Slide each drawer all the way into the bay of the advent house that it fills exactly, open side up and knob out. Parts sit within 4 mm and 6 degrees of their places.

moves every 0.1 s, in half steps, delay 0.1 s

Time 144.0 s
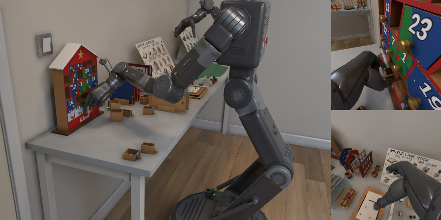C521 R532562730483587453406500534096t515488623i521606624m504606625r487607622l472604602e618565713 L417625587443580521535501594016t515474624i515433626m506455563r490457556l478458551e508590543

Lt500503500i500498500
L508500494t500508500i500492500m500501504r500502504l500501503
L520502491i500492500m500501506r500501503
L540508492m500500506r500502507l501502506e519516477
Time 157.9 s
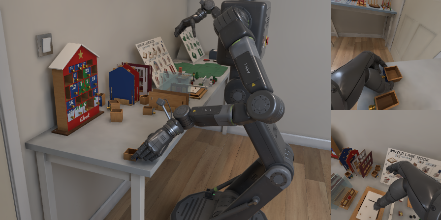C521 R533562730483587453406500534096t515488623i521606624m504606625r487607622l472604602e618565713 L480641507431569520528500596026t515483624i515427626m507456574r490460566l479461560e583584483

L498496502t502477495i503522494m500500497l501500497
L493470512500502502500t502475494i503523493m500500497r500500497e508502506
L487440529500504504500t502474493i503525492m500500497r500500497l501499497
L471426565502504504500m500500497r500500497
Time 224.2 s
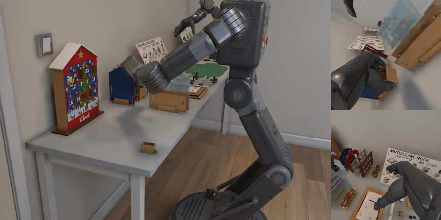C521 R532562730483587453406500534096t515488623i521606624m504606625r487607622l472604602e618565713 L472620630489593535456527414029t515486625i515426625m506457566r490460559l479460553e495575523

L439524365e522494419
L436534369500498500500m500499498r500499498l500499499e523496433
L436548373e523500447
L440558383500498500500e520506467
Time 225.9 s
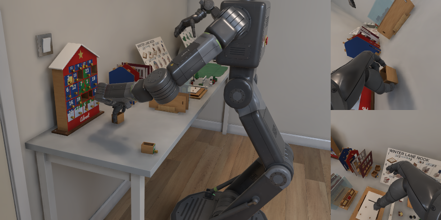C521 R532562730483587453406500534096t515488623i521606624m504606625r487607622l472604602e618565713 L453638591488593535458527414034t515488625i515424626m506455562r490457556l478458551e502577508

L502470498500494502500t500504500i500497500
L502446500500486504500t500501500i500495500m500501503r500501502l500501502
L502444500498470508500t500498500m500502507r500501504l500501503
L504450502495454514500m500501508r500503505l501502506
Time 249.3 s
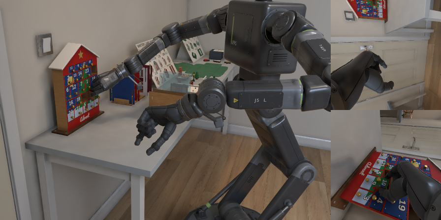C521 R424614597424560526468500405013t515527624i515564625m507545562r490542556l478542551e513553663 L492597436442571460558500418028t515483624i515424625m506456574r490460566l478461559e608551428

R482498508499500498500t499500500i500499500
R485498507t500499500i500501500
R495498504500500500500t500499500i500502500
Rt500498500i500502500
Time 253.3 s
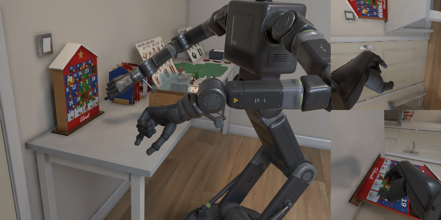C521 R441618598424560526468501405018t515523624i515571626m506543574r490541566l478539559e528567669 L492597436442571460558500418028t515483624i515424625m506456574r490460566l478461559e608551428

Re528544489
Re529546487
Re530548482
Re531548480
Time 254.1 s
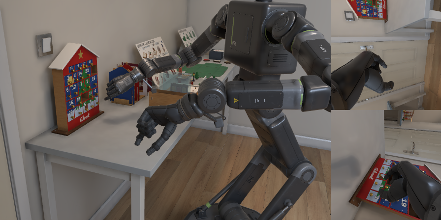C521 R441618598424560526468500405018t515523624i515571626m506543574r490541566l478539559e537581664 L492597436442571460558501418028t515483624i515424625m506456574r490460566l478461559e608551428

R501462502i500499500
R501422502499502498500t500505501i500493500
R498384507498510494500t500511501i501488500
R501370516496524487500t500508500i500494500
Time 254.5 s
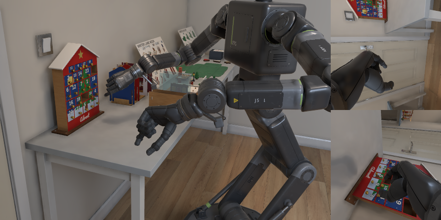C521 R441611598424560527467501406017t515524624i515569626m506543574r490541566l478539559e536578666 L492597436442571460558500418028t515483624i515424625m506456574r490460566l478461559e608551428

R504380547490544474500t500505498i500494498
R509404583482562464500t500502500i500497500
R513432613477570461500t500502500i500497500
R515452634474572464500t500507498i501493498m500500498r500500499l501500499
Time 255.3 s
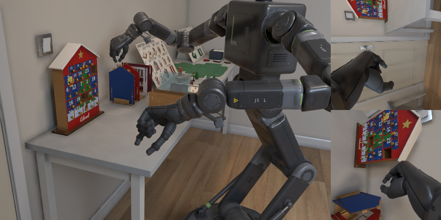C521 R448581639488591539410506458000t515536624i516556625m506543574r490540566l479539559e533562676 L492597436442571460558500418028t515483624i515424625m506456574r490460566l478461559e608551428

R521500646468558485500m500500501r500500501l500500501
R522504648467556489500i499505501e551480536
R523512646468554493500e550496526
R526516649469554495500e545510515
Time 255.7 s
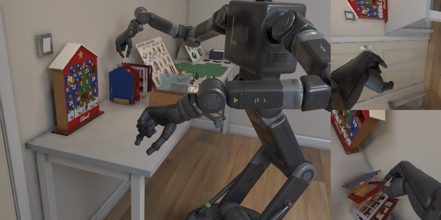C521 R452582664507598519401509491000t515535625i516558626m506543574r490540566l479539560e541558683 L492597436442571460558501418028t515483624i515424625m506456574r490460566l478461559e608551428

R526522647470552499500
R526530643471548501500
R524542637478538503500
R524556629484528503500
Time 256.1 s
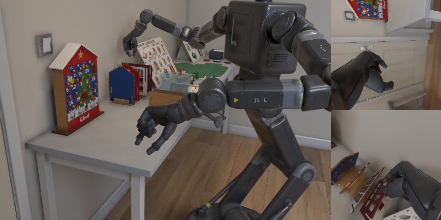C521 R458587697511599490405513527001t515535625i516558625m506543575r490540566l479539560e549562684 L492596436442571460558500418028t515483624i515424625m506456574r490460566l478461559e608551428

R520578609492516502500
R516600583
R508612544
R500614515
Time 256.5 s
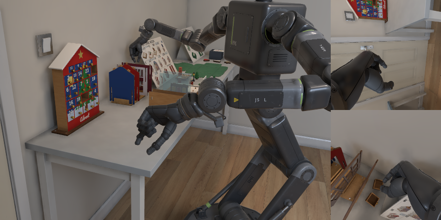C521 R462602716508598482408514536001t515535625i516558625m506543575r490540566l479539560e550564683 L492596437442571460558500418028t515483624i515424625m506456574r490460566l478461559e608551428

R497604499
R499586496
R499550496
R499518496
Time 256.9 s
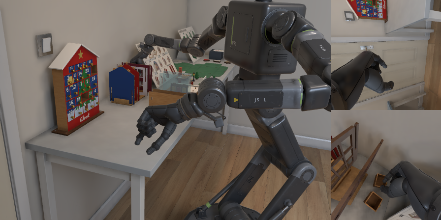C521 R462625718508598483408514536001t515535625i516558625m506543575r490540566l479539560e547571678 L492597436442571460558500418028t515483624i515424625m506456574r490460566l478461559e608551428

hold
R501498497
hold
R499504498
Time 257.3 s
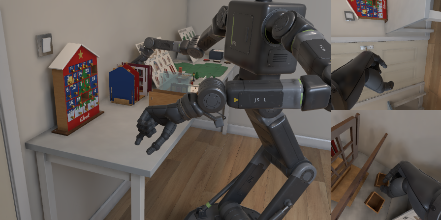C521 R462625718508598484408514536001t515535625i516558625m506543575r490540566l479539560e547571678 L492596436442571460558500418028t515483624i515424625m506456574r490460566l478461559e608551428

R499518498
R499528498502502499500
R499532498
R499526498
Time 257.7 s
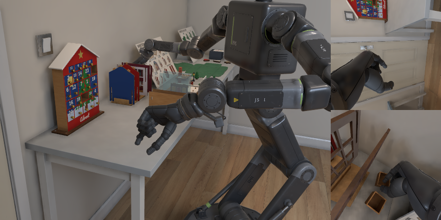C521 R462630718508598484408514537001t515535625i516558625m506543575r490540566l479539560e546572677 L492596436442571460558500418028t515483624i515424625m506456574r490460566l478461559e608551428

hold
R501502497
hold
hold
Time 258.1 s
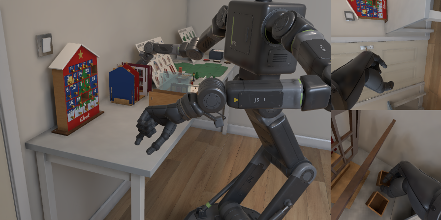C521 R462633718508598485408514537001t515535625i516558625m506543575r490540566l479539560e546573676 L492596436442571460558500418028t515483624i515424625m506456574r490460566l478461559e608551428

hold
hold
hold
R499496498
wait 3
R500508500
R500520500
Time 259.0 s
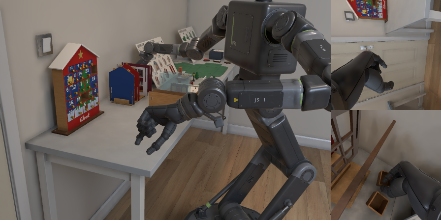C521 R462632717508598485408514537001t515535625i516558625m506543575r490540566l479539560e546573676 L492596436442571460558500418028t515483624i515424625m506456574r490460566l478461559e608551428

R499528498498498501500
R500524500
R500518500
R500510500
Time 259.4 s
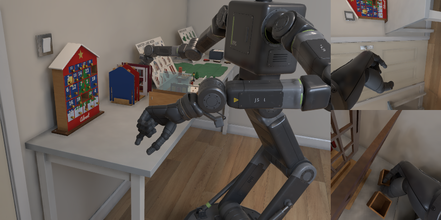C521 R462638718508598484408514536001t515535625i516558625m506543575r490540566l479539560e543574674 L492596436442571460558500418028t515483624i515424625m506456574r490460566l478461559e608551428

R500504500
hold
hold
Rt500504500i500498500
R502498499498500501500t500506500i501496500
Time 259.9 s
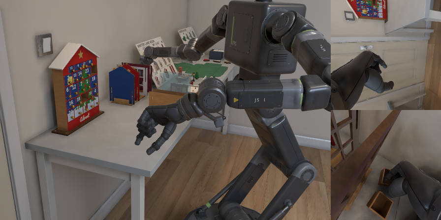C521 R462639718508598484408514536001t515535625i516558625m506543575r490540566l479539560e543574674 L492596436442571460558500418028t515483624i515424625m506456574r490460566l478461559e608551428

R502498499500500500500t500506499i501495500
Rt500505499i501495500
R499498498i500497499
Rt501509497i501492497m500500498r500500498l500500498
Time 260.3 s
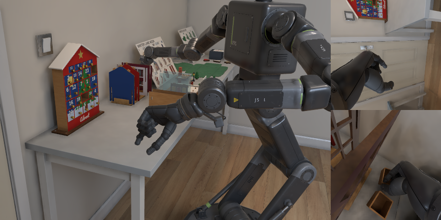C521 R462639718508598484408514536000t515540625i517555626m506543575r490540566l479539560e543574674 L492596436442571460558500418028t515483624i515424625m506456574r490460566l478461559e608551428

Rt501515495i502488495m500500497r500500497l501500497
R499492498t501515494i502487494m500500497r500500497
R499462498t501515494i502486494m500500497r500500497l501501497
R500430500t502515495m500500497r500500497
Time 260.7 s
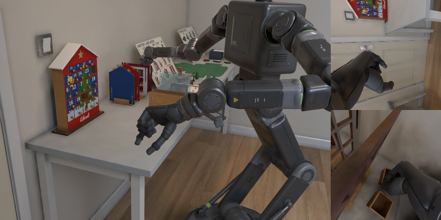C521 R462638717508598484408514536000t515542624i516554625m506543572r490540563l479539557e544574675 L492597436442571460558500418028t515483624i515424625m506456574r490460566l478461559e608551428

R503410501t502513495m500500497r500500497l500500498
R502408499m500500497r500500497l500500498
R501404497
R499402498m500500497r500501497l500501498
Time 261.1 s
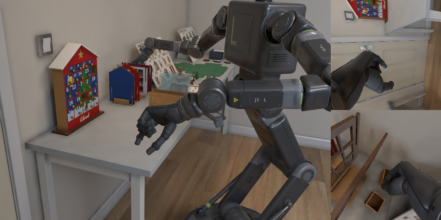C521 R462621718508598484408513536000t515542624i516554625m507544568r490540559l479540554e549569680 L492596436442571460558500418028t515483624i515424625m506456574r490460566l478461559e608551428

R499396498
R501394496m500500497l500501498
R500386481
R497382459m500501498r500501499l500501499
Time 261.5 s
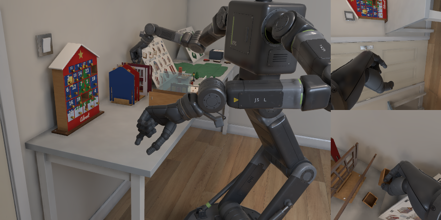C521 R462600717508598484408513536000t515542624i516554625m507544565r490541557l478541552e550562684 L492596437442571460558500418028t515483624i515424625m506456574r490460566l478461559e608551428

R495392426e504474513
R495412397e504486507
R494436374499504498500r499502499e501496502
R493456364499506498500
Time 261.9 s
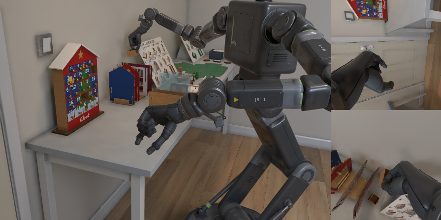C521 R461580701508598484408513536000t515542624i516554625m507545563r490542556l478542551e550559686 L492596436442571460558500418028t515483624i515424625m506456574r490460566l478461559e608551428

R491474358498508501500
R490486356498508501500
R492498356498508501500
R492506356498508501500
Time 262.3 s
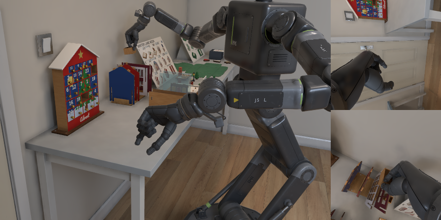C521 R460575673507598484410513542000t515542624i516554625m507545563r489543556l478542551e547559684 L492597436442571460558500418028t515483624i515424625m506456574r490460566l478461559e608551428

R492514356498510501500
R490520356497510499500
R491526360497508499500
R491530358500508500500
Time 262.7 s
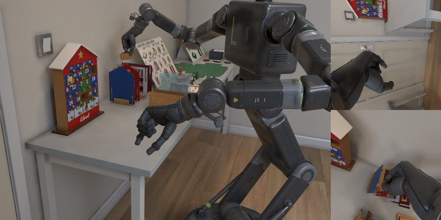C521 R458578647506598483413513547000t515542624i516554625m507545563r489543556l478542551e539561680 L492597436442571460558500418028t515483624i515424625m506456574r490460566l478461559e608551428

R492536362500510500500
R492542362498510501500
R493548366498510501500
R494552368500510500500
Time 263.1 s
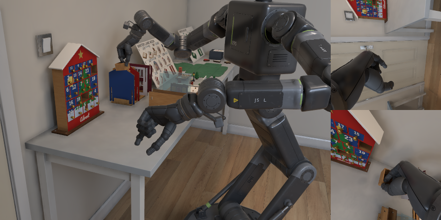C521 R456587615505598483416514553000t515542624i516554625m507545563r489543556l478542551e523573658 L492597436442571460558500418028t515483624i515424625m506456574r490460566l478461559e608551428

R494556370500510500500
R496562373500510500500
R495570378498510501500
R494574382498510501500
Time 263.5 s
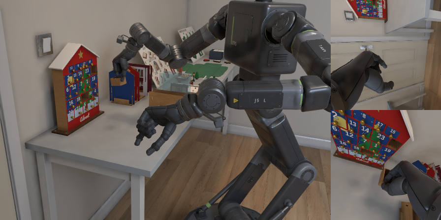C521 R455599588504598483421514559000t515542624i516554625m507545563r489543556l478542551e517581637 L492597436442571460558500418028t515483624i515424625m506456574r490460566l478461559e608551428

R495582392498510501500
R496594403500512500500e504522415
R499612429501510502500e514522437
R500620460501508502500
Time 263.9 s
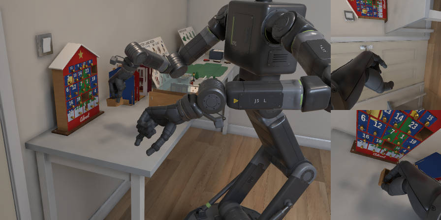C521 R454617566503598482426514565000t515542624i516554625m507545563r489543556l478542551e517586619 L492597436442571460558500418028t515483624i515424625m506456574r490460566l478461559e608551428

R502614487
R502590499
R502550506
hold
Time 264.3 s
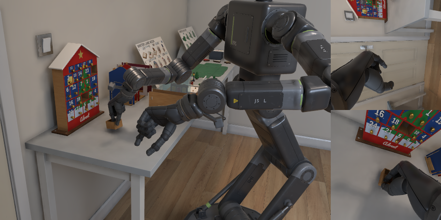C521 R454638562502598483427513567000t515542624i516554625m507545563r489543556l478542551e522590616 L492597436442571460558500418028t515483624i515424625m506456574r490460566l478461559e608551428

R499500504
hold
hold
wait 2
R502500506
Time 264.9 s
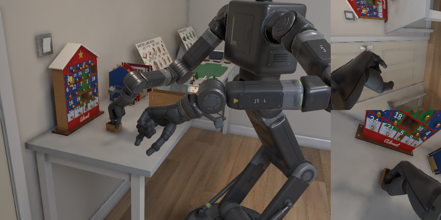C521 R453639563502598482427513567000t515542624i516554625m507545563r489543556l478542551e522590616 L492597436442571460558501418028t515483624i515424625m506456574r490460566l478461559e608551428

hold
hold
hold
R501498502498502501500t502510497i502489496
Rt501503499i501496499
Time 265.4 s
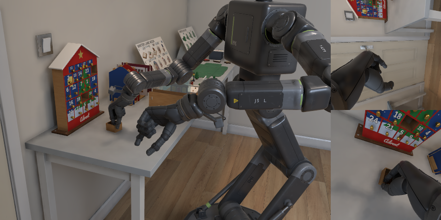C521 R453639563501598482427513567000t515541624i516554625m507545563r489543556l478542551e522591616 L492597436442571460558501418028t515483624i515424625m506456574r490460566l478461559e608551428

Rt500499500i500501500
Ri500501500
Rt500499500i500502500
R501492502502498499500t500498500i499502500
R501470502501492497500t500493500i499506500m500500502r500499501l500499501
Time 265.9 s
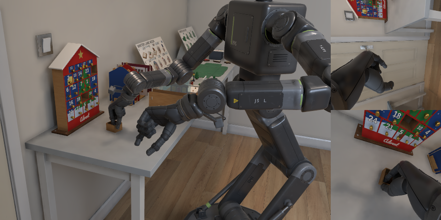C521 R453639563501598482428513568000t515539624i516556625m507545563r489543556l478542551e522591616 L492597436442571460558501418028t515483624i515424625m506456574r490460566l478461559e608551428

R501448502503482497500t500488500i499511500m500499505r500499502l500500503
R499452503509458495500t500484500i499516500m500499503r500498506l500499503
R499470503517434493500t500482500i499518500m500498505r500499504l501498506e474474538
R497482505522418495500t500482500i500518500m500498504r500499507e474470544
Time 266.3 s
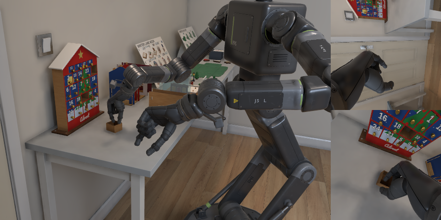C521 R453632563506599485419513557013t515528625i515567625m507544567r490542559l478541553e520589619 L492597436442571460558501418028t515483624i515424625m506456574r490460566l478461559e608551428

R500486506522416497500t500484500i500515500m499500506l500500503e478470545
R500488506521416500500i500509500r500499503l501500502
R502488506521418502500r500500501
R504490507521416506500m500501501
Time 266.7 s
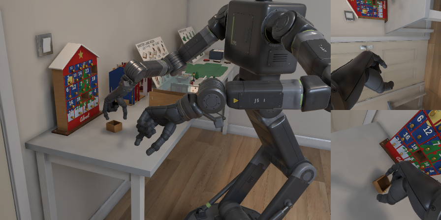C521 R453629565510599509401510498043t515507625i515588626m506543573r490540565l478539559e515581630 L492597436442571460558500418028t515483624i515424625m506456574r490460566l478461559e608551428

R505488509520416510500r500500501l500500501
R504490511519418513500
R506490511517416515500
R506492513514416517500e498464559
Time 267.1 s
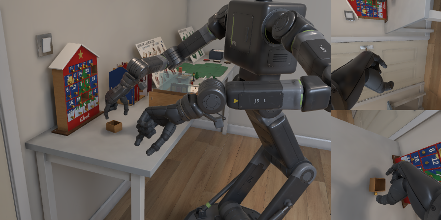C521 R453627567492596525418508444045t515506625i515588626m506544574r490540566l478539560e514576640 L492597436442571460558501418028t515483624i515424625m506456574r490460566l478461559e608551428

R507492515510416518500e499460563
R505494517509418520500e503460562
R505494517505416522500
R505496517503416522500
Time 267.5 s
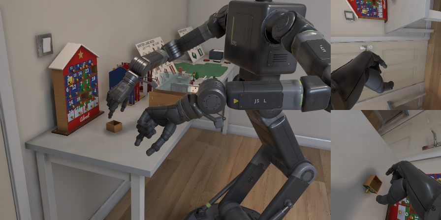C521 R453626569465592520462505408045t515506625i515588626m506544574r490540566l478539560e514568652 L492597436442571460558501418028t515483624i515424625m506456574r490460566l478461559e608551428

R504496518498420521500e495444544
R503498516497430518500e491444532
R499498517494442514500
R500500513493450513500
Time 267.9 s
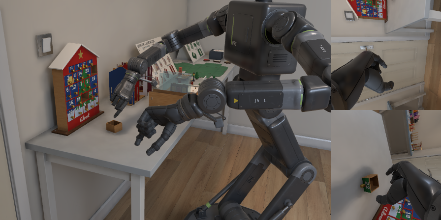C521 R453625571448585496513503401045t515506625i515588626m506544574r490540566l478539560e513558659 L492597436442571460558500418028t515483624i515424625m506456574r490460566l478461559e608551428

R498502513493448513500e512518505
R499500511493446513500e522544495
R501502510492444513500e522558485
R500506513488436514500e511554469
